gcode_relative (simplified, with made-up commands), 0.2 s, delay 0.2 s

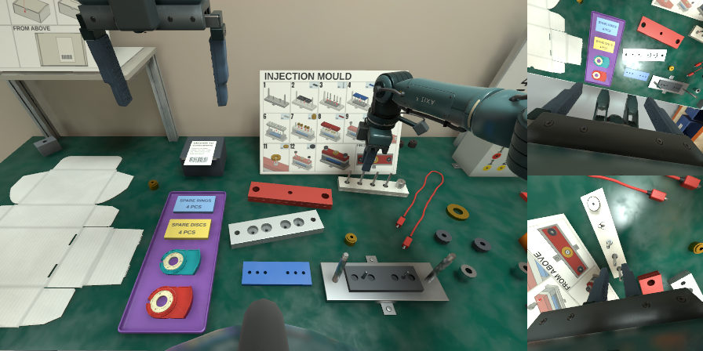R 627 -277 94, -1 0 -100, -97 24 1, 24. L 402 111 393, 0 0 -100, 0 -100 0, 110. Base. Head 0 43. Camera 112 0 527, 73 0 -68, 0 -100 0

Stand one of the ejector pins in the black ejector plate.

T1 G91 G1 X0.1 Y-0.7 Z0.2 A0.1 B0.1 C0.0 S23.9
